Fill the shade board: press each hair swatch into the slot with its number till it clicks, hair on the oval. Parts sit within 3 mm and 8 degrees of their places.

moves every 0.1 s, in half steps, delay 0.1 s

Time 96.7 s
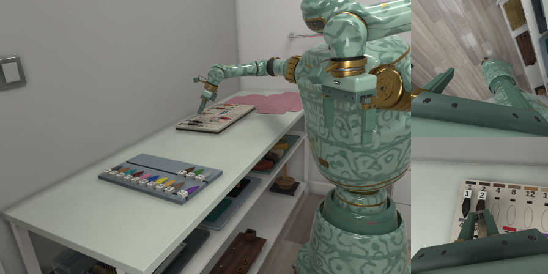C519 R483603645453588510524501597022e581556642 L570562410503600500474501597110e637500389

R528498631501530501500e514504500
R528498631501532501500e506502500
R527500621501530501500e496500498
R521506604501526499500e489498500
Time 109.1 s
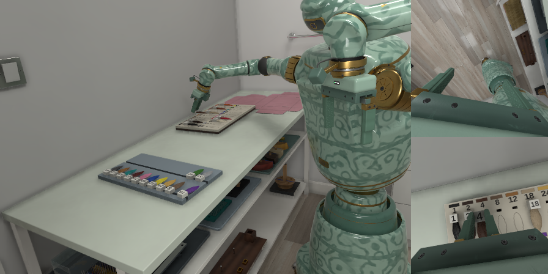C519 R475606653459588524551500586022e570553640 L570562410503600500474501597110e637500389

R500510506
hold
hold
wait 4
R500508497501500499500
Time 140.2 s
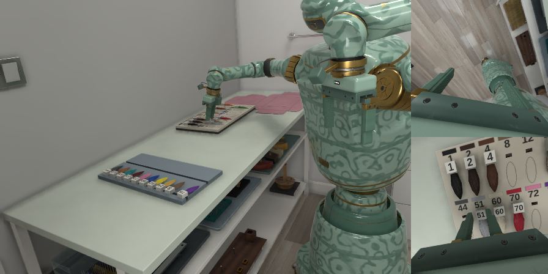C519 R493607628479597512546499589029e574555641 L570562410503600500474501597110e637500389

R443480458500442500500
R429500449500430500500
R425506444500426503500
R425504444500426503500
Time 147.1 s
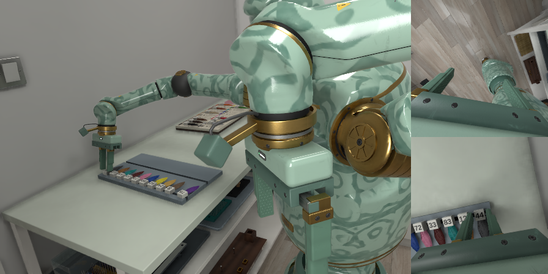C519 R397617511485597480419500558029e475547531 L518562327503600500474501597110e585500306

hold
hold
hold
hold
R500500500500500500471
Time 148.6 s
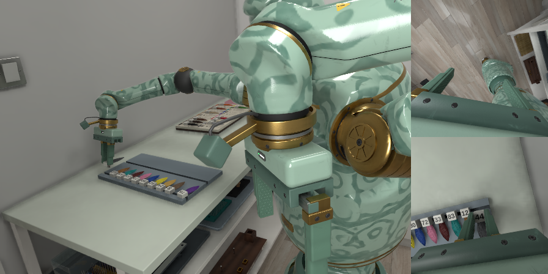C519 R401607515484597481422499563022e483543539 L518562327503600500474501597110e584500306

R584498600499538499500
R585498601500540497500
R584498600500540497500
R584498600500538500500
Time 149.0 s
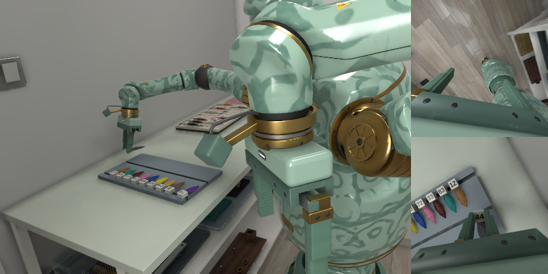C519 R418606536479597486443500582022e504547553 L518562327503600500474501597110e584500306

R585498601500538500500
R585498601500540497500
R585498601500540497500e583536515
R585500601499540499500e580538509
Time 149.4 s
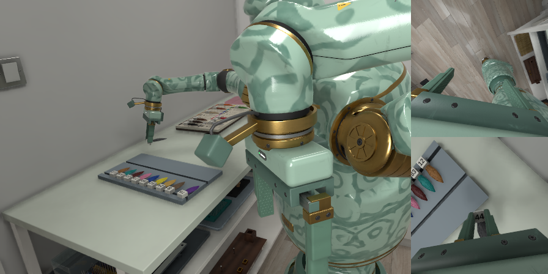C519 R436605557476597492468500595022e523555558 L518562327503600500474501597110e584500306

R584500603500540500500e573532505
R584498603501540499500e566524500
R585498604501540499500
R584498603501540499500
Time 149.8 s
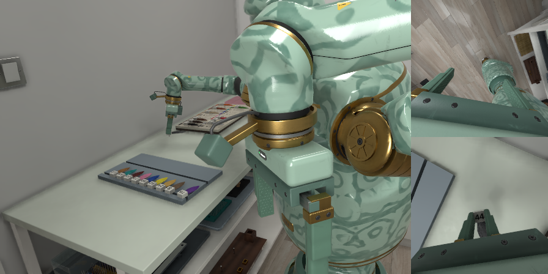C519 R454605578475597499497500600022e538561559 L518562327503600500474501597110e584500306

R588498604501540499500
R587496603500540500500e537504495
R585496604500540500500e527504496
R582498601501538499500e517498498
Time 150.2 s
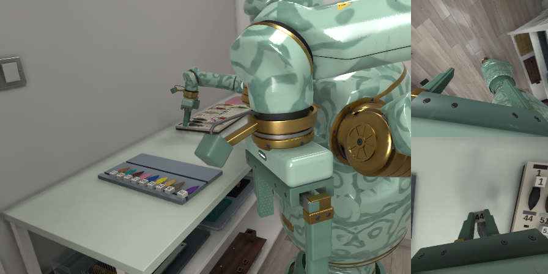C519 R472604600475597506526501597022e546561558 L518562327503600500474501597110e585500306

R578502594501536499500e508496500
R570508582501532499500e503496500
R545518556501522499500e497502500
R522524529501512499500
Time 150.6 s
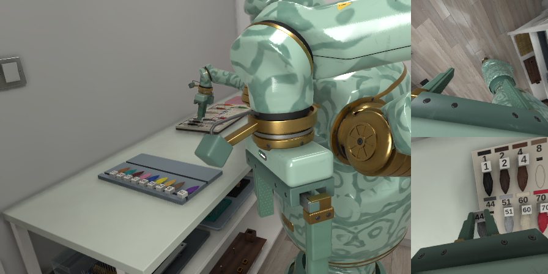C519 R488605618478597512549500587022e547561558 L518562327503600500474501597110e584500306

R507518510
hold
hold
hold
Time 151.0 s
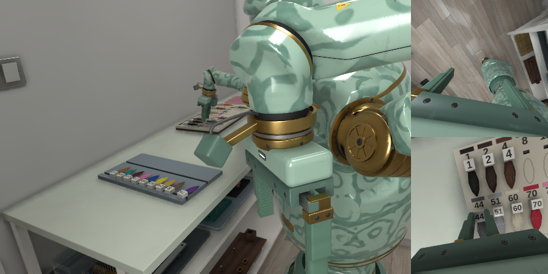C519 R489608620479597513552500586022e547562558 L518562327503600500474501597110e584500306

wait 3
R501506499501500499500
R504514496504500499500
R506516497
R503512500
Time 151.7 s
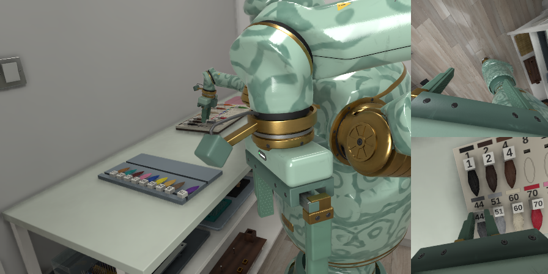C519 R490610620480597515551497586022e549563557 L518562327503600500474501597110e584500306

R500512500
R500514500
R501518499
R500526500
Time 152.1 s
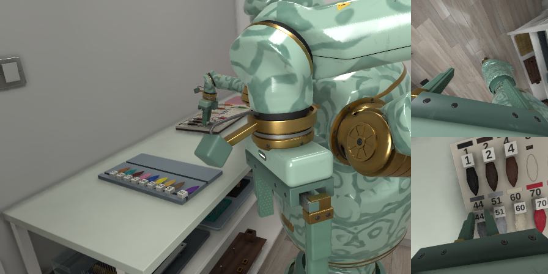C519 R490612620479597515551497586022e549564557 L518562327503600500474501597110e584500306

R500538500
R500550500
R501552501
hold
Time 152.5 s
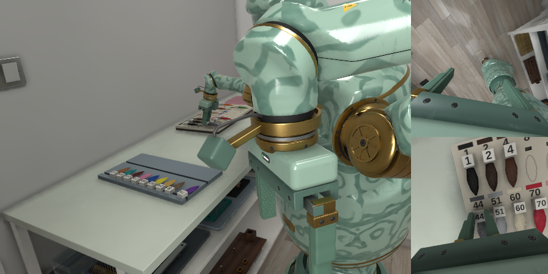C519 R490612620478596517551496586022e549564557 L518563326503600500475500597110e584500306

hold
hold
R501542501
R500532500e497512497
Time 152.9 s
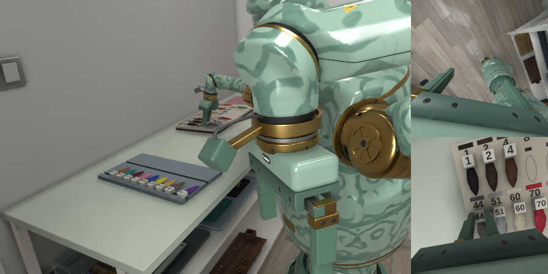C519 R490612620478596517551496586022e549564557 L518563326503600500474501597110e584500306

R500516500e497504500
R500500500e497500500
R500490500
R499480499
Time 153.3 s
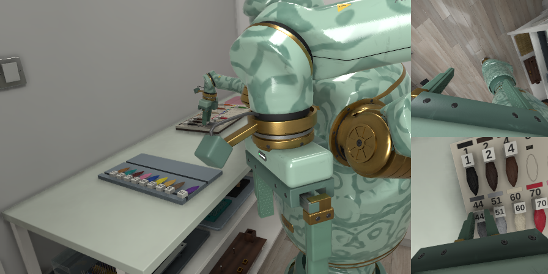C519 R490612620480597515551498586022e548564557 L518562327503600500474501597110e585500306

R501484499
hold
hold
hold
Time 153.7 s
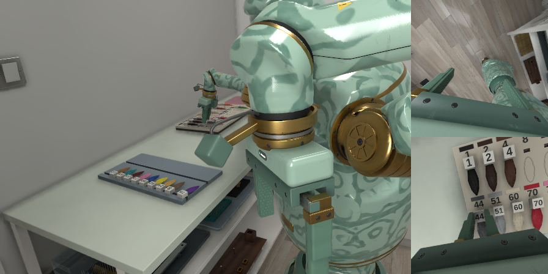C519 R490610620480597515551498586022e549563557 L518562327503600500474501597110e585500306

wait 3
R500502500
R503508500501500499500
R503510500
R503512500
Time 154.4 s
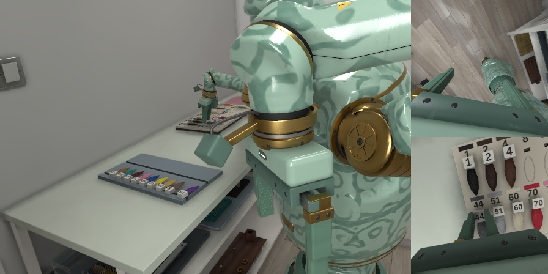C519 R490611620480597515551497586022e549563557 L518562327503600500474501597110e584500306

R500512500
R500514500
R500518500
R500522500
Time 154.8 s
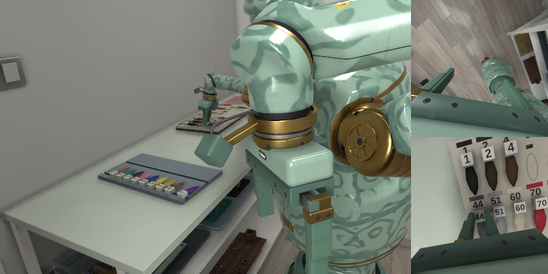C519 R490614620480597516551497586022e549565557 L518562327503600500474501597110e584500306

R500524500
R500532500
R500534500
hold
